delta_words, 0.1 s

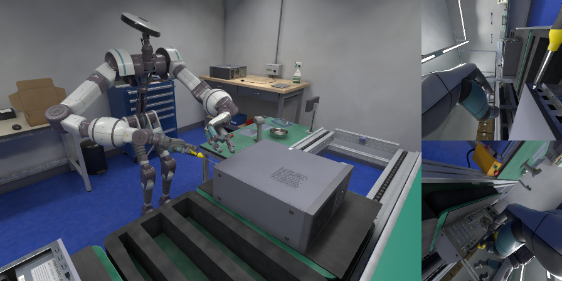R -93 486 954, 73 -10 -67, 66 35 66, 14, tips 21 40 153, 34 73 154, 9 75 154. L 52 387 781, 38 48 -79, 76 33 56, 24, tips 21 -27 153, 22 -89 155, 9 -54 93. Base. Camera 1496, 0 41 91, 100 1 0

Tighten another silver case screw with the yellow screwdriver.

R right 1 up 1 away 1 tipnear 18 tipleft 21 close 13t502519494i498488496m500493497 L right 0 close 1t500500500i500500500m500500500 B500500500
